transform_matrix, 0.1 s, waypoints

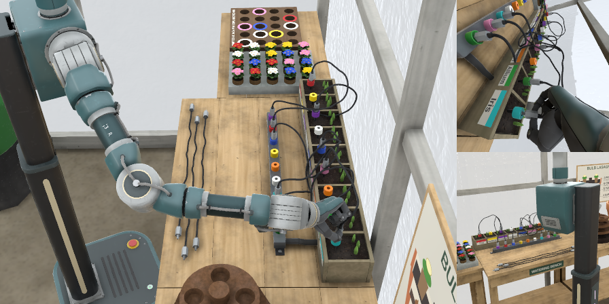R 532 -654 134, 51 -44 -73, 67 74 3, 2, tips 14 34 106, 18 58 108, 7 45 63, -10 43 56, -22 42 51. Base. Camera -41 -1353 1192, 28 69 -67, 91 -40 -3
matrix: -0.530 0.674 0.515 0.532 0.508 0.738 -0.444 -0.654 -0.679 0.026 -0.734 0.134; gripper: 0.002; thumb: 0.014 0.034 0.106; index: 0.018 0.058 0.108; middle: 0.007 0.045 0.063; ring: -0.010 0.043 0.056; little: -0.022 0.042 0.051
base: 0.000 0.000 0.000

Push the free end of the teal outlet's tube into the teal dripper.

matrix: -0.552 0.676 0.488 0.528 0.524 0.737 -0.427 -0.650 -0.649 0.020 -0.761 0.125; gripper: 0.000; thumb: 0.020 0.049 0.097; index: 0.022 0.042 0.099; little: -0.021 0.042 0.051
base: 0.000 0.000 -0.001
